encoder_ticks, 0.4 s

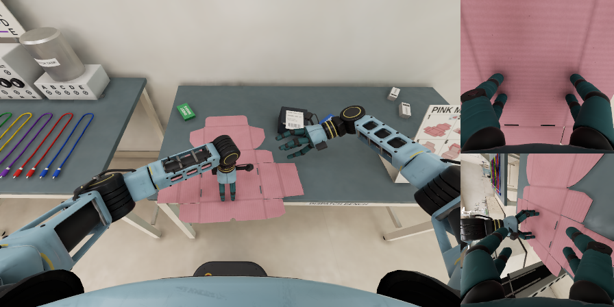R joints 54 46 -67 60 130 -77 70, 517 -198 936, -9 84 -53, 21 -50 -84, 88, tips 19 -52 131, 19 52 131, -19 52 131, -19 -52 131. L joints 46 13 -74 80 47 -86 66, 433 13 815, 0 0 -100, -100 -7 0, 101, tips 19 58 131, 19 -59 131, -19 -59 131, -19 57 131. Torso joints 772. Base. Head 0 55. Camera 126 -1 1461, 57 0 -82, 0 -100 0
2660,2570,1287,2730,3532,1169,2848,88,19,-52,131,19,52,131,-19,52,131,-19,-52,131,2570,2196,1210,2959,2587,1068,2804,101,19,58,131,19,-59,131,-19,-59,131,-19,57,131,772,0,0,2048,2049,2674

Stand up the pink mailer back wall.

2661,2569,1287,2727,3532,1168,2848,88,19,-52,131,19,52,131,-19,52,131,-19,-52,131,2538,2218,1187,3041,2563,1055,2837,99,19,59,132,19,-57,132,-19,-57,132,-19,59,131,772,0,0,2048,2050,2673
